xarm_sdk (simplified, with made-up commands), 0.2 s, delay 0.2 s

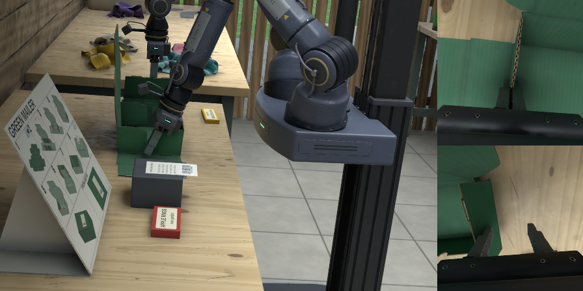R 458 -245 134, 0 -1 -100, -4 -100 1, 59. L 475 62 18, 39 -1 -92, 0 -100 1, 3. Base. Camera 565 1884 637, -14 -94 -31, -99 12 9
right.set_servo_cartesian([458.0, -244.9, 134.4, 179.7, -0.1, -2.5])
right.set_gripper_position(460)
left.set_servo_cartesian([475.2, 61.8, 17.8, 179.6, -22.9, 0.0])
left.set_gripper_position(20)
base.move(0.0, 0.0, 0.0)

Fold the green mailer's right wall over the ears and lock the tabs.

right.set_servo_cartesian([462.5, -183.4, 115.5, 180.0, -4.3, -2.5])
right.set_gripper_position(461)
left.set_servo_cartesian([474.1, 62.3, 9.1, 179.8, -23.1, 0.1])
left.set_gripper_position(2)
